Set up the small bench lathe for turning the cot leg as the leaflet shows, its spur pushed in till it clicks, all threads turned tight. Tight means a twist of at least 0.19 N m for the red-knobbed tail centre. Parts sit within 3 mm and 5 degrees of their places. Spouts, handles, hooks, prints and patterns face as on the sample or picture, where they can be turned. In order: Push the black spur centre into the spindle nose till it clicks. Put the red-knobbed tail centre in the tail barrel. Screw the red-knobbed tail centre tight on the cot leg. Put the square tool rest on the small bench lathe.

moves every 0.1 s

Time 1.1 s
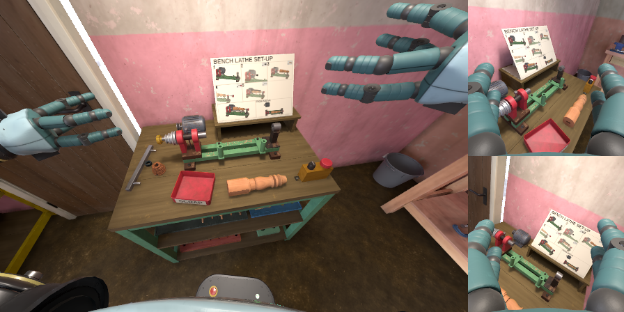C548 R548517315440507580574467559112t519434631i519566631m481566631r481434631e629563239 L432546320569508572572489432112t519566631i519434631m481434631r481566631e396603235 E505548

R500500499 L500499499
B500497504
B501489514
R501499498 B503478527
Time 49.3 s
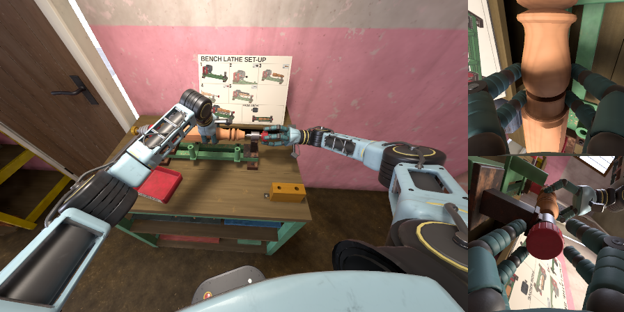C549 R535609371400501506496416446043t519471631i519530631m481530631r481470631e600571301 L480608374508588546495547412046t519531631i519469631m481471631r481528630e437573283 E484549

R499498498576499496500
R499499498576499495500
R498499498577499495500
R498499498577500495500
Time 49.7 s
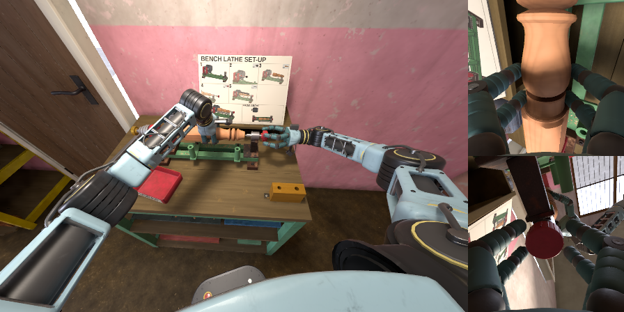C549 R535609371400501505494482402043t519471631i519530631m481530631r481470631e600573300 L480608374508588546495547412046t519531631i519469631m481472631r481528630e437573283 E484549

R499499498577499496500e497506500
R499499498577499496500
R499498499577499496500
R498499498576499496500
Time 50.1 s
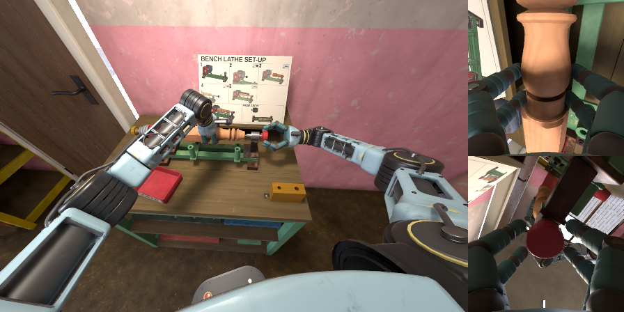C549 R535610371400501505496560420043t519471631i519530631m481530631r481470631e600575300 L480608374508588546495547412046t519531631i519469631m481472631r481528630e437573283 E484549

R499499498576500496500
R499499498577500496500
R499498498577500496500
R499498498577499495500e498506498
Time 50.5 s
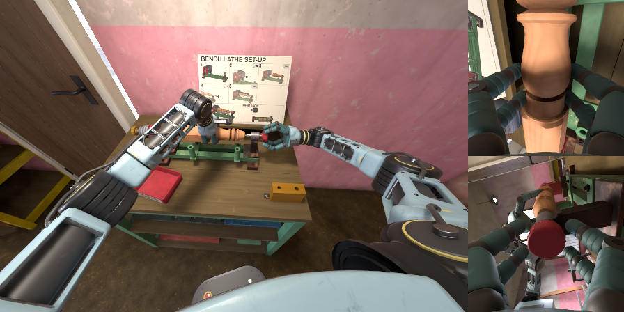C549 R535610371400501506500599489043t519471631i519530631m481530631r481470631e600577298 L480608374508588546495547412046t519531631i519469631m481472631r481528630e437573283 E484549

R499499498576499495500
R499499498577499495500
R498499498577499496500
R498498499564499497500t500505500i500495500m500495500r500505500
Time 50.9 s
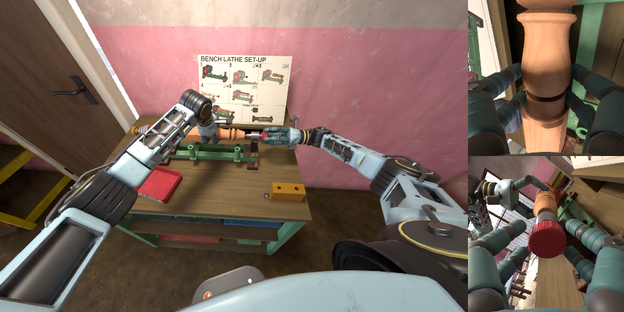C549 R535610371400501506505576565043t519471631i519530631m481530631r481470631e600579297 L480608374508588546495547412046t519531631i519469631m481472631r481528630e437573283 E484549

R498499498542500498500
R499499498521500499500t500505500i500495500m500495500r500505500
Rt500505500i500495500m500495500r500506500
Rt500504500i500495500m500495500r500506500
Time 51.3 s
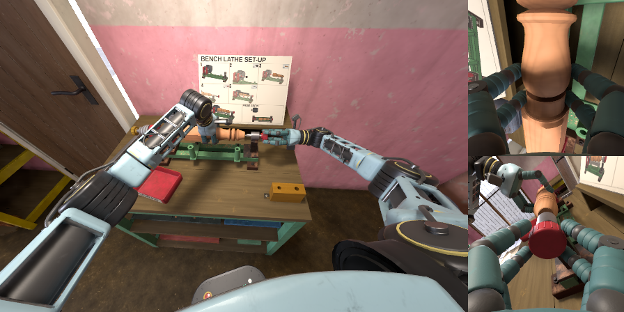C549 R535610371400501506505556583030t519478631i519524631m481524631r481476631e600581297 L480608374508588546495547412046t519531631i519469631m481472631r481528630e437573283 E484549

Rt500504499i500494498m500494498r500507498
Rt500512496i500482494m500481494r500518494
Rt500513495i500479492m500479492r500519492
Rt500509497i500484495m500484495r500514495
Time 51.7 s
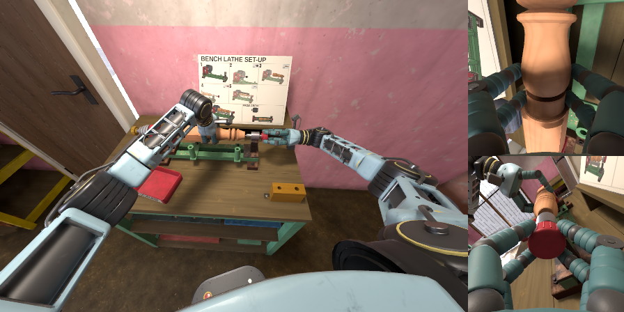C549 R535610371400501506505556583021t519482630i519520630m481519630r481483630e600581297 L481608374508588546495547412046t519531631i519469631m481472631r481528630e437573283 E484549

R499498498488500501500t500505499i500489497m500490497r500509497
R499498498466500502500e498495504
R499498498445501503500r500508497
R499498498432501503500t500504499i500491497m500491497r500507498
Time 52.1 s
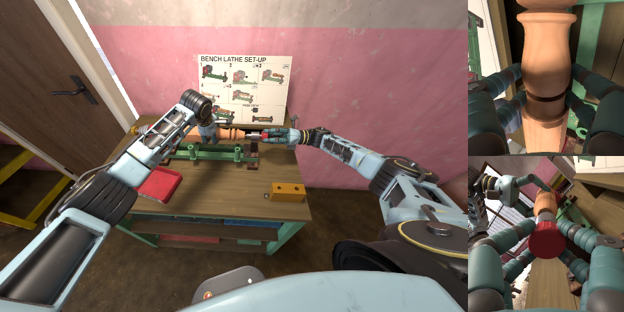C549 R535610371400501506504581558022t519482630i519520630m481519630r481482630e600580297 L481608374508588546495547412046t519531631i519469631m481472631r481528630e437573283 E484549

R499498497427501504500t500503499i500493498m500493498r500505499
R499498497425501504500t499502499i500494498m500494498r500504499
R498498497424501504500i500495499m500495499r500503499
R498498497423500504500m500496499e498492506
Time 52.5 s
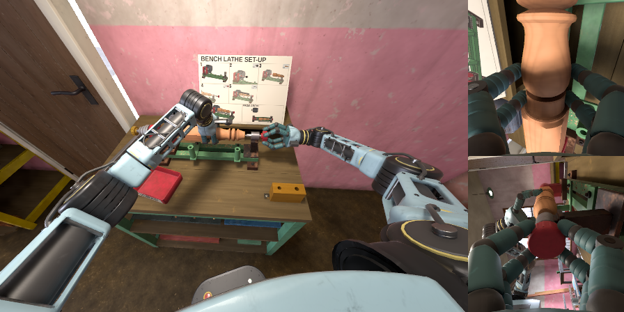C549 R535610371400501506500598482024t519481630i519520631m481520631r481482630e600578298 L481608374508588546495547412046t519531631i519469631m481472631r481529630e437573283 E484549

R499499497423500504500t500504499i500492498m500493498r500506498 Li501538485m501534486r501466486
R499499497423501504500t500506498i500490497m500491497r500508497 Li501538485m501534486r501466486
R499498497424501504500m500490497r500509497 Li501538485m501534486r501466486
R499498497424501504500m500491497 Li501538485m501534486r501466486
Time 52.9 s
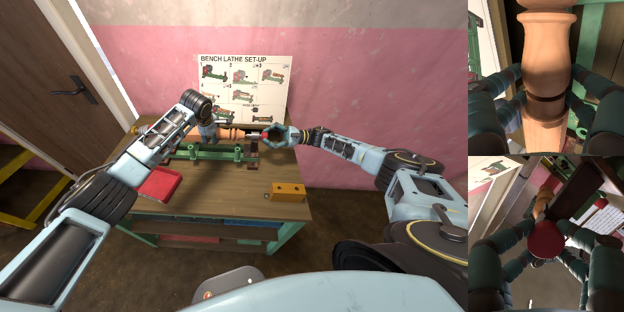C549 R535610371400501506495554416023t519480630i519519631m481518630r481481630e601575299 L481608374508588546495547412046t519531631i519469631m481472631r481529630e437573283 E484549

R499498497424501504500m500492497 Li501538485m501534486r501466486
R499498497423500504500 Li501537485m501534486r501466486
R499498497423500504500e496493506 Li501537485m501534486r501466486
R499498497423500504500 Li501538485m501534486r501466486
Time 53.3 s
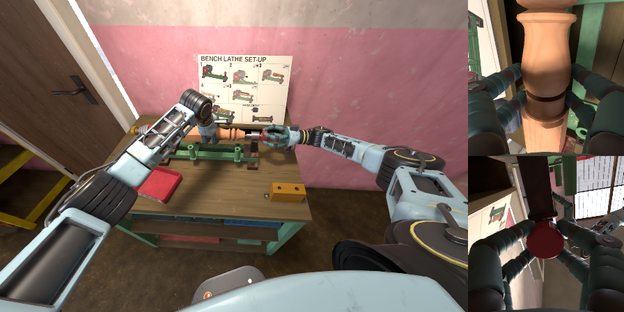C549 R535609371400501506494475403022t519480630i519519630m481518630r481481630e600574300 L481608374508588546495547412046t519531631i519469631m481472631r481529630e437573283 E484549

R499499497424501504500 Li501538485m501534486r501466486
R499499497424501504500 Li501538484m501534486r501466486
R499499497424501504500 Li501538484m501534486r501466486
R499499497423500504500t500507498r500510497 Li501537485m501534486r501466486
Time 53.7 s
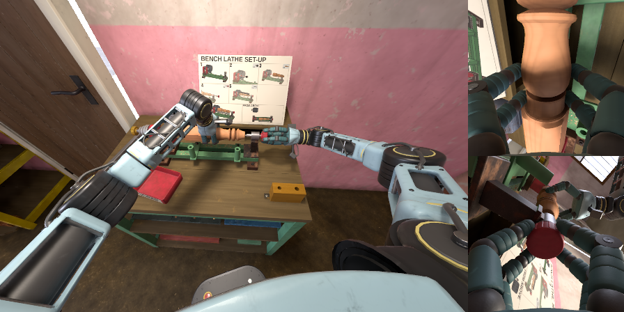C549 R535610371400501506496412452022t519480630i519519630m481518630r481481630e600572301 L481608374508588546495547412046t519531631i519469631m481472631r481529630e437573283 E484549

R499499497423500504500 Li501537485m501534486r501466486
R499498496423500504500e496494505 Li501537485m501534486r501466486
R499498496423501504500e497493506 Li501537485m501534486r501466486
R499498496424501504500e496493507 Li501537485m501534486r501466486
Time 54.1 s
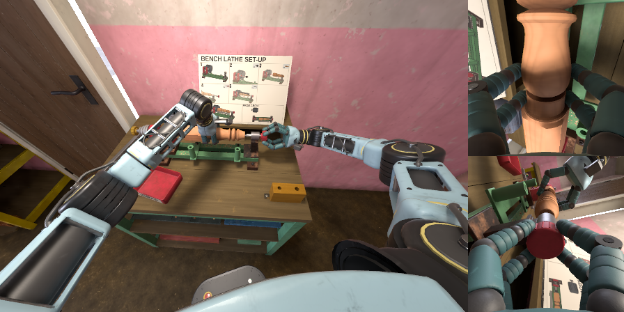C549 R535610371400501506501405532022t519481630i519519630m481519630r481481630e600570302 L481608374508588546495547412046t519531631i519469631m481472631r481529630e437573283 E484549

R499498496424501505500 Li501537485m501534486r501466486
R499498496424501505500t500505498i500492497m500493498r500508497 Li501537485m501534486r501466486
R499498496423501505500t500505499i500493497 Li501537485m501534486r501466486
R499498496423500504500t500504499m500493498r500507498 Li501537485m501534486r501466486
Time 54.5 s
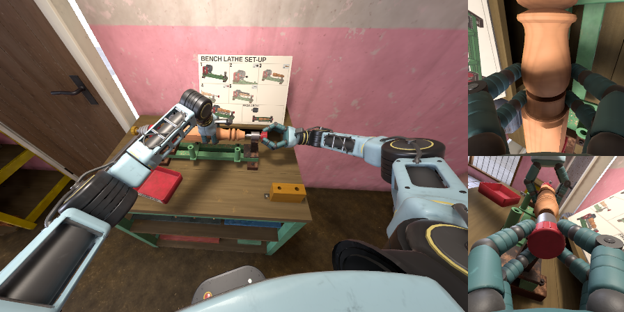C549 R535610371400501506505458591022t519481630i519520630m481519630r481482630e599568303 L481608374508588546495547412046t519531631i519469631m481472631r481529630e437573283 E484549

R499498497423500504500t500502500i500496499m500496499r500503499 Li501537485m501534486r501466486
R499498497424500504500t500499500i500499500m500499500r500499500 Li501537485m501534486r501466486
R499497497436501504500t500497500i500501500m500502500r500497500 Li501537485m501534486r501466486
R498498498457501503500t500496500i500503500m500503500r500495500 Li501537485m501534486r501466486
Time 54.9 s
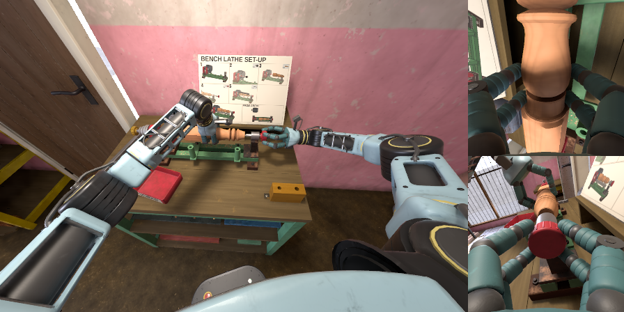C549 R535610371400501506506533594026t519479630i519521631m481522631r481480630e599567304 L481608374508588546495547412046t519531631i519469631m481472631r481529630e437573283 E484549

R498498498490500501500t500492500i500508500m500508499r500490500e495499504 Li501537485m501534486r501466486
R498499499525500498500i500510500m500508500r500491501 Li501537485m501534486r501466486
R498499499552499496500t500494501i500509500m500507500 Li501537485m501534486r501466486
R498498498568499496500i500504500m500503500 Li501537485m502534486r501466486
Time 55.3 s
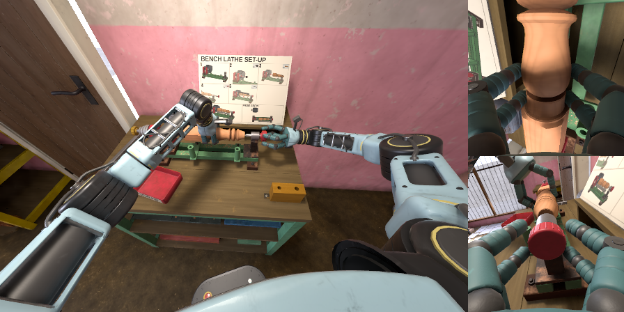C549 R534610371400501506506511599043t519471631i519530631m481530631r481471631e598566304 L480608374508588546495547412046t519531631i519469631m481472631r481529630e437573283 E484549

R499499498574499496500i500500501m500501500 Li501537485m502534486r502466486
R499498498576499496500i500499500 Li502537485m502534486r502466486
R499499498576500496500i500499500 Li502537485m502534486r502466486
R499499498576500495500e500505499 Li502537485m502534486r502466486
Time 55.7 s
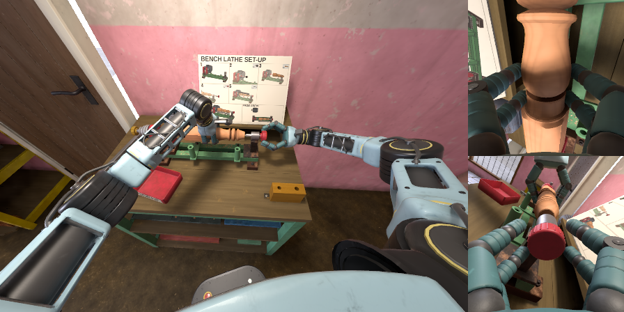C549 R534609371400500506504436576043t519470631i519530631m481530631r481471631e599568303 L480608374508588546495547412046t519531631i519469631m481472631r481529630e437573283 E484549

R499499498577499495500 Li502537485m502534486r502466486
R498498498577499495500 Li502537485m502534486r502466486
R498498498577499495500 Li502537485m502534486r502466486
R498498498577499496500 Li502537485m502534486r502466486
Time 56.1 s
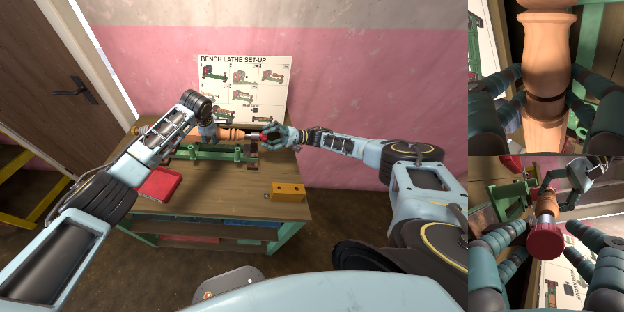C549 R534610371400501506499400505043t519470631i519530631m481530631r481471631e599570302 L480609374508588546495547412046t519531631i519469631m481472631r481529630e437573283 E484549

R499498498577499496500 Li502537485m502534486r502466486
R499499498577499496500 Li502537485m502534486r502466486
R499499498576499496500 Li502537485m502534486r502466486
R499499498576499495500e499505499 Li502537485m502534486r502466486
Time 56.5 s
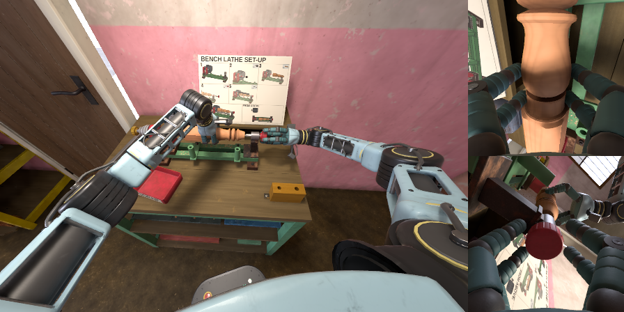C549 R534610371400501505496428431043t519470631i519530631m481530631r481471631e600572301 L480609374508588546495547412046t519531631i519469631m481472631r481529630e437573283 E484549

R499499498576500495500 Li502537485m502534486r502466486
R499498498577500496500 Li502537485m502534486r502466486
R499498499577500496500 Li502537485m502534486r502466486
R498499499577499496500 Li502537485m502534486r502466486
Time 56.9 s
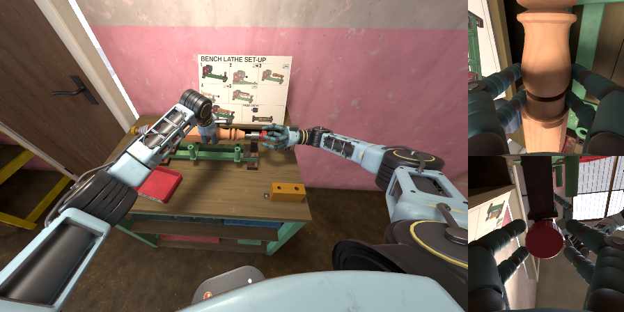C549 R534609371400501506494502400043t519470631i519530631m481530631r481471631e600574300 L480608374508588546495547412046t519531631i519469631m481472631r481529630e437573283 E484549

R498499499577499495500 Li502537485m502534486r502466486
R498499498577499495500e498505499 Li502537485m502534486r502466486
R499499498576500496500 Li502537485m502534486r502466486
R499498498576500496500 Li502537485m502534486r502466486
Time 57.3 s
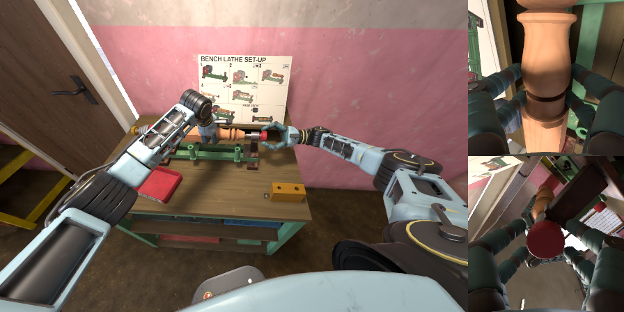C549 R534610371400501505497574433043t519470631i519530631m481530631r481471631e600576299 L480608374508588546495547412046t519531631i519469631m481472631r481529630e437573283 E484549

R499499498576500496500 Li502537485m502534486r502466486
R499499498577499495500 Li502537485m502534486r502466486
R499499498577499495500 Li502537485m502534486r502466486
R499498498577499496500e497506499 Li502537485m502534486r502466486
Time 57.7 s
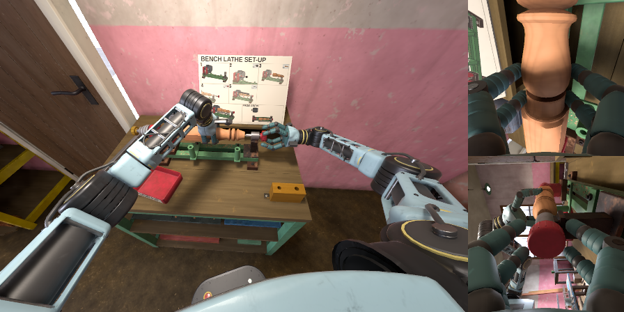C549 R534610371400501506502600508043t519470631i519530631m481530631r481471631e600578298 L480608374508588546495547412046t519531631i519469631m481472631r481529630e437573283 E484549

R499498498577499496500 Li502537485m502534486r502466486
R498499498577499496500 Li502537485m502534486r502466486
R498499498564499496500t500506500i500495500m500490500r500505500 Li502537485m502534486r502466486
R498499498542500498500 Li502537485m502534486r502466486
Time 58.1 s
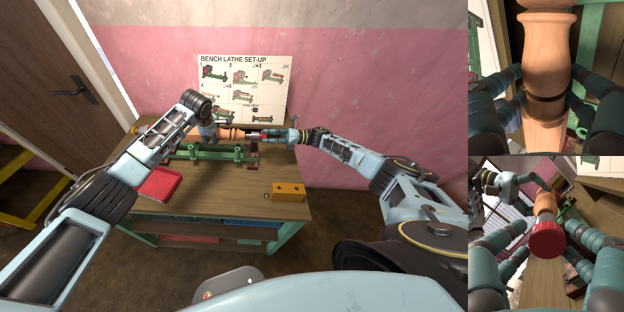C549 R534609371400501506505566575039t519473631i519528631m481526631r481473631e600580297 L480608374508588546495547412046t519531631i519469631m481472631r481529630e437573283 E484549

R499498498521500499500t500506500i500495500m500496500r500505500 Li502537485m502534486r502466486
Rt500505500i500495500m500496500r500505500 Li502537485m502534486r502466486
Ri500495500m500501500r500505500 Li502537485m502534486r502466486
Rt500503499i500497499m500497499r500503499 Li502537485m502534486r502466486
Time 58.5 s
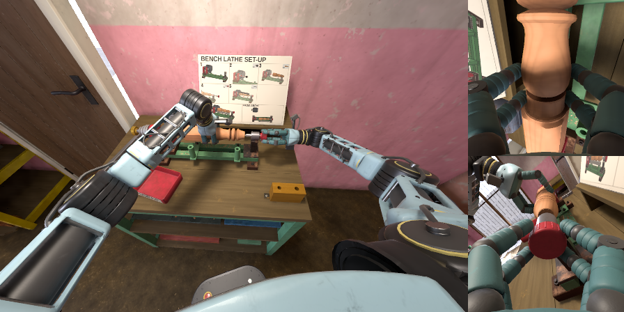C549 R534609371400501506505557582028t519479631i519523631m481523631r481478631e600580297 L480608374508588546495547412046t519531631i519469631m481472631r481529630e437573283 E484549

Rt500508497i500488496m500487496r500512496 Li502537485m502534486r502466486
Rt500513494i500480492m500478492r500520492 Li502537485m502534486r502466486
Rt500507497i500487496m500486496r500511496 Li502537485m502534486r502466486
R499498498488500501500t499507498i500487496m500486495r500511496 Li502537485m502534486r502466486
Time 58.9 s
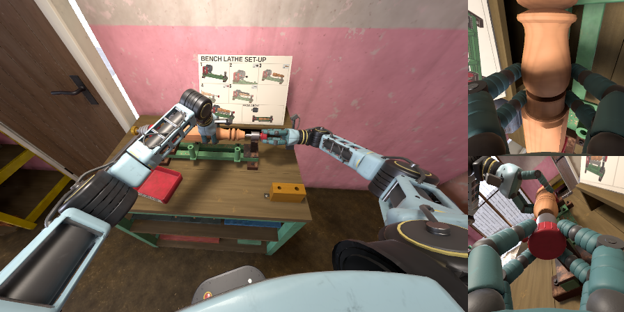C549 R534609371400501506505557582021t519483629i519520630m481520630r481483630e600580297 L481608374508588546495547412046t519531631i519469631m481472631r481529630e437573283 E484549

R499498498467500502500t499506498 Li502537485m502534486r502466486
R499498498446501503500t499507498m500485495 Li502537485m502534486r502466486
R499498498433501504500t500507498m500486495 Li502537485m502534486r502466486
R499498498427501504500i500488496 Li502537485m502534486r502466486
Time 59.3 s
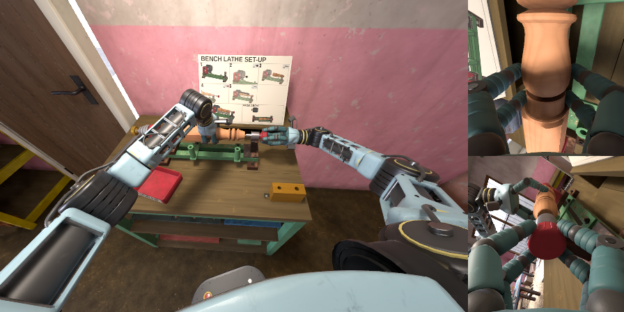C549 R534609371400501506503591541022t519482630i519520630m481520630r481483630e600579297 L481608374508588546495547412046t519531631i519469631m481472631r481529630e437573283 E484549

R499499497425501504500m500487495r500510496e499492506 Li502537485m502534486r502466486
R499499497424501504500t500506498i500489496m500487496r500509497 Li502537485m502534486r502466486
R499499497424501504500m500488496 Li502537485m502534486r502466486
R499499497424501504500i500490497r500508497 Li502537485m502534486r502466486
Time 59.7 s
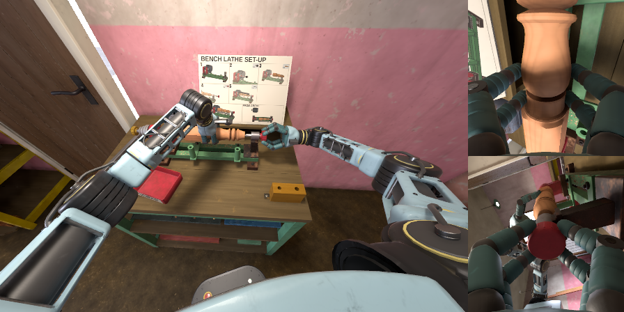C549 R534610371400501506498593462022t519482630i519520630m481519630r481482630e600577298 L481608374508588546495547412046t519531631i519469631m481472631r481529630e437573283 E484549

R499498497424500504500m500489496 Lt499477494i502537485m502534486r502466486
R499498497424500504500 Li502537485m502534486r502466486
R499498497424500504500i500489497m500488496r500510497 Li502537485m502534486r502466486
R499498497424501504500t499507498i500489496r500511496e498492506 Li502537485m502534486r502466486
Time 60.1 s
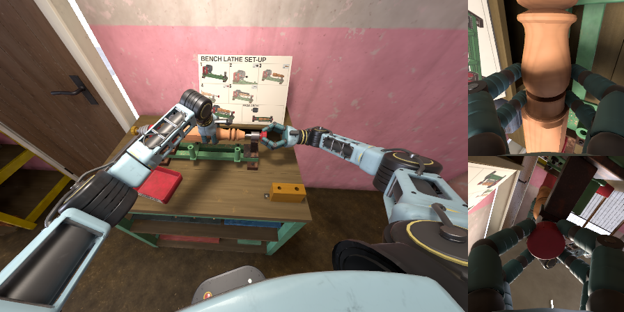C549 R534610371400500506495536407022t519481630i519519630m481519630r481482630e600575299 L481608374508588546495547412046t518531631i519469631m481472631r481529630e437573283 E484549

R499498497424501504500 Li502537485m502534486r502466486
R499498497424501504500 Li502537485m502534486r502466486
R499498497424500504500 Li502537485m502534486r502466486
R499498497424500504500 Li502537485m502534486r502466486
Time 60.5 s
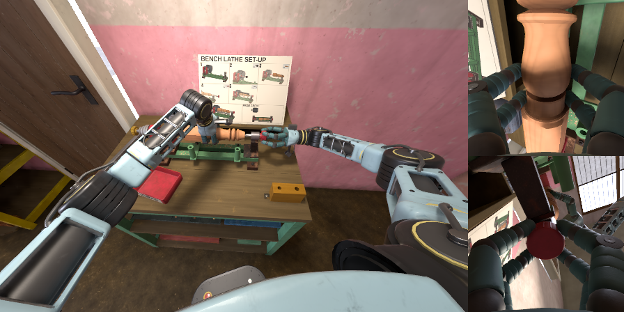C549 R534610371400501506494457410022t519481630i519519630m481518630r481481630e600573300 L481608374508588546495547412046t518531631i519469631m481472631r481528630e437573283 E484549

R499498497424500504500i500491497m500489496 Li502537485m502534486r502466486
R499498497424500504500 Li502537485m502534486r502466486
R499498497424500504500 Li502537485m502534486r502466486
R499498497424500504500e495493507 Li502537485m502534486r502466486
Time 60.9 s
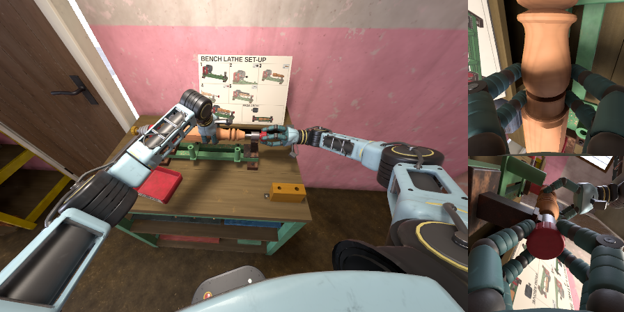C549 R534610371400501506497405469022t519481630i519519630m481518630r481481630e600572301 L481609374508588546495547412046t518531631i519469631m481472631r481529630e437573283 E484549

R499498496424501504500 Li502537485m502534486r502466486
R499498496424501504500 Li502537485m502534486r502466486
R499498496424501504500 Li502537485m502534486r502466486
R499498496424500505500 Li502537485m502534486r502466486
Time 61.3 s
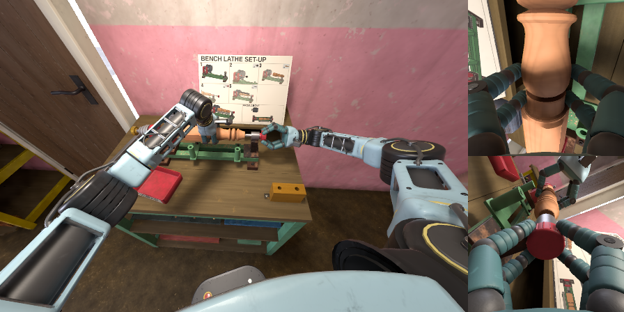C549 R534610371400501506502412548021t519481630i519519630m481519630r481481630e600569302 L481608374508588546495547412046t518531631i519469631m481472631r481529630e437573283 E484549

R499498496424500505500 Li502537485m502534486r502466486
R499498496424500505500 Li502537485m502534486r502466486
R499498496424501504500t500507498i500492498m500490497r500510497 Li502537485m502534486r502466486
R499497497425501504500t500503499i500496499m500494499r500505499e495493506 Li502537485m502534486r502466486
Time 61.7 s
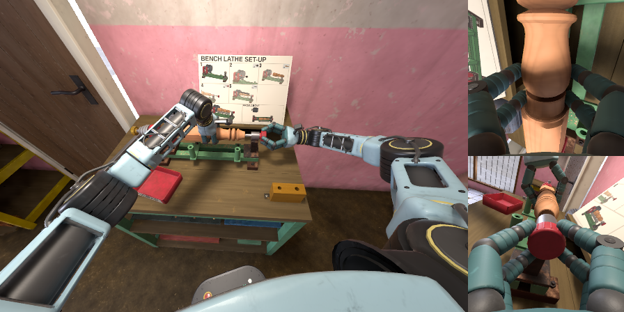C549 R533610371400501506506475597022t519482630i519520630m481520630r481482630e599568303 L481608374508588546495547412046t518531631i519469631m481472631r481529630e437573283 E484549

R499497497424501504500t500499500i500499500m500499500r500499500 Li502537485m502534486r502466486
R499498497436500504500t500497500i500501500m500501500r500497500 Li502537485m502534486r502466486
R499498498457500503500t500495500i500503499m500503499r500495500 Li502537485m502534486r502466486
R498498498489500501500t500491501i500508500m500507500r500491501 Li502537485m502534486r502466486
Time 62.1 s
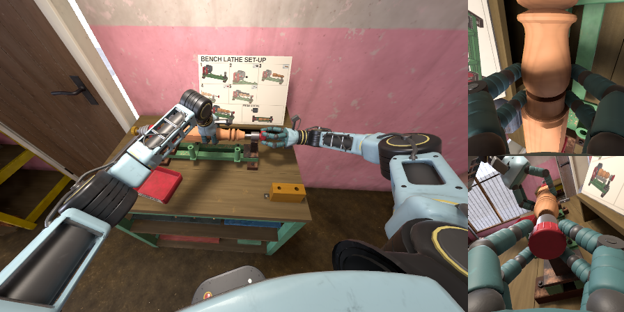C549 R533610371400500506505537593028t519478630i519522630m481523631r481479630e598566305 L481609374508588546495547412046t518531631i519469631m481472631r481528630e437573283 E484549

R498499499522500498500i500510500m500508500r500490501 Li502537485m502534486r502466486
R498499499546500497500r500493501 Li502537485m502534486r502466486
R499499499560500496500t500497500i500503500m500503500 Li502537485m502534486r502466486
R499499498565499496500 Li502537485m502534486r502466486
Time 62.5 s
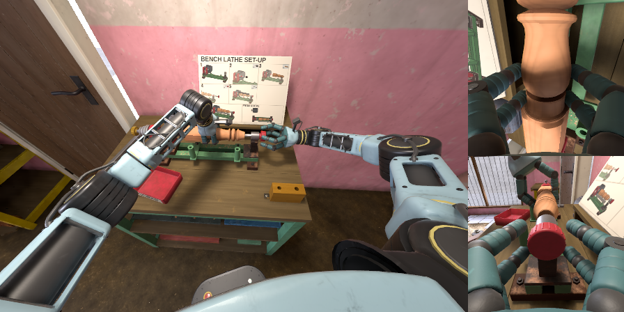C549 R533610372400501506506493600043t519471631i519530630m481529631r481471631e598567304 L480609374508588546495547412046t518531631i519469631m481472631r481528630e437573283 E484549

R499499498567499496500i500499501 Li502537485m502534486r502466486
R499498498567499496500 Li502537485m502534486r502466486
R499499498567499496500e498504500 Li502537485m502534486r502466486
R499498498568499496500 Li501537485m502534486r501466486
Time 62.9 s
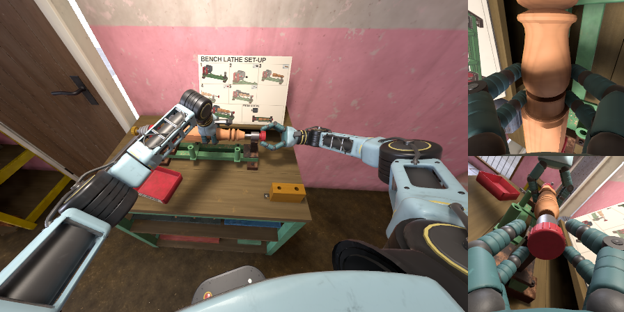C549 R533610371400501506503430571043t519470631i519529631m481529631r481471631e599569303 L480609374508588546495547412046t518531631i519469631m481471631r481528630e437573283 E484549

R498498498568499496500 Li501537485m501534486r501466486
R498498498568499496500 Li501537485m501534486r501466486
R499499498567500496500 Li501537485m501534486r501466486
R499499498567500496500 Li501537485m501534486r501466486
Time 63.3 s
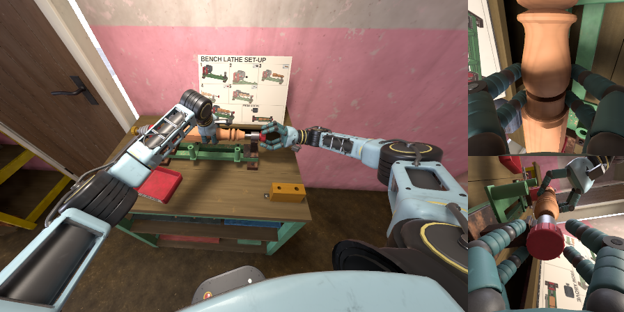C549 R533610371400501506500400507043t519470631i519529631m481529631r481471631e599570303 L480609374508588546495547412046t518531631i519469631m481472631r481528630e437573283 E484549

R499499498568499496500 Li501537485m501534486r501466486
R498498498557499497500t500505500i500495500m500496501r500505500 Li501537485m501534486r501466486
R498499498537499498500 Li501537485m501534486r501466486
Rt500505500i500494500m500496500r500505500 Li501537485m501534486r501466486
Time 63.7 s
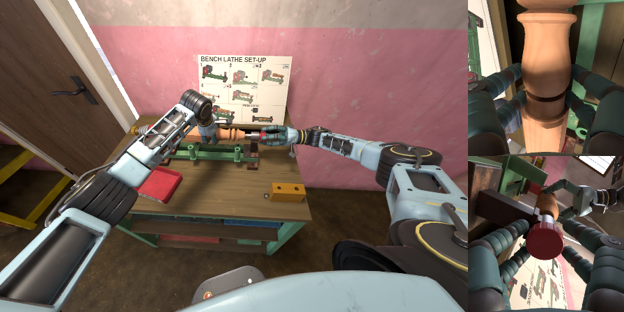C549 R533610371400501505497412452035t519474631i519526631m481527631r481474631e599572302 L480609374508588546495547412046t518531631i519469631m481472631r481528630e437573283 E484549

R499499498t500505500i500494500m500495500r500505500 Li501537485m501534486r501466486
Rt500505500m500494500r500505500 Li501537485m501534486r501466486
Rt500503499i500495499m500495499r500504499 Li501537485m501534486r501466486
Rt500511496i500482493m500482494r500518494 Li501537485m501534486r501466486
